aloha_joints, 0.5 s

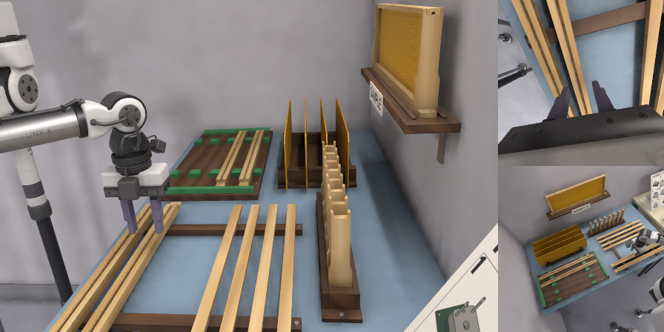R joints 91 87 -93 133 86 -89 -48, 562 -146 75, 1 1 -100, 100 0 1, 41. Torso joints 641. Base. Camera 872 -815 458, -14 92 -36, 99 12 -7
[1.592, 1.518, -1.621, 2.315, 1.498, -1.558, -0.844, 0.38, 0.641, 0.000, 0.000, 0.000]

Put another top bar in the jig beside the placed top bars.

[1.674, 1.515, -1.655, 2.276, 1.465, -1.539, -0.963, 0.38, 0.643, 0.000, 0.000, 0.000]
